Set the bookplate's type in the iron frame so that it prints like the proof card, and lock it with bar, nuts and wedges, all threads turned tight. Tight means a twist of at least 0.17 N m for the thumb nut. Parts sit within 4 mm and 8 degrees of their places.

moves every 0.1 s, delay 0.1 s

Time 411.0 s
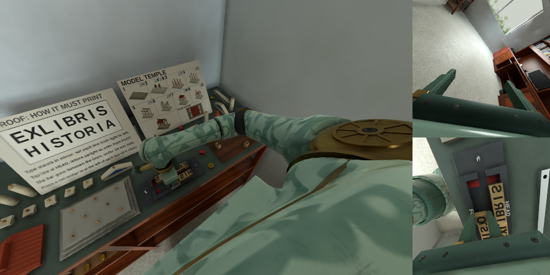C551 R465641306500600500448500585025e531585333 L442694152529524407434435462110e459619184 E462551

R502508500
R502504499
R503502499
hold
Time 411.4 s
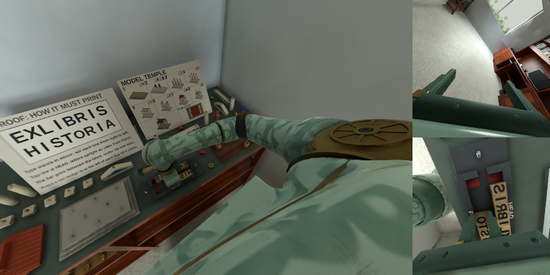C551 R466644305500600500448500585025e533588331 L442694152529524407434435462110e460619184 E462551

hold
hold
R501500499500500500510
R501500499500500500507
hold
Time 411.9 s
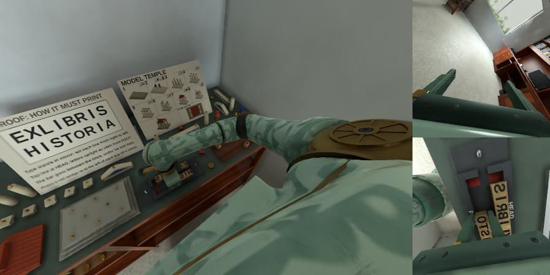C551 R466645305500600500447500585034e533588331 L442694152529524407434435462110e460619184 E462551

hold
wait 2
R500491500
R501483502500502500500
R508478510500512500500
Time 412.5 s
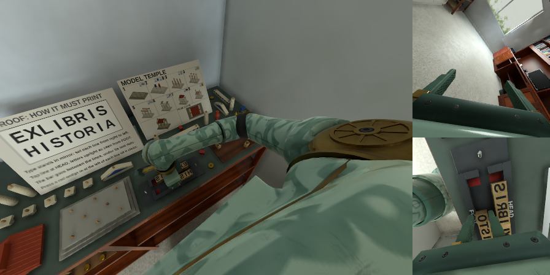C551 R466642305500600500448500585032e533587331 L442694152529524407434435462110e460619184 E462551

R516479520500523500500
R523486531500534500500
R527494537500541500500
R528500537500544499500
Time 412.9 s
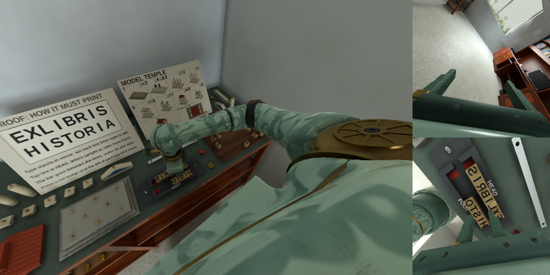C551 R473635315500600500482500598032e540581337 L442694152529524407434435462110e460619184 E462551

R527500536500545499500
R526500534500545499500e531492502
R526500533500545500500
R525500532500545500500
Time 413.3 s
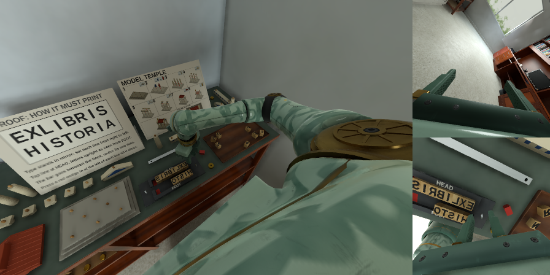C551 R484635330500600500546500589032e554576339 L442694152529524407434435462110e460619184 E462551

R525500533501545500500
R525500534501546499500
R526500534500545499500
R527500535500544500500
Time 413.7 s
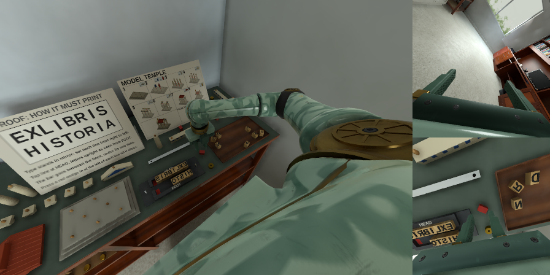C551 R495636344500600500591500542032e565572340 L442694152529524407434435462110e460619184 E462551

R527500537501542500500
R527500535501538499500
R524501531500531499500
R516505521500520500500
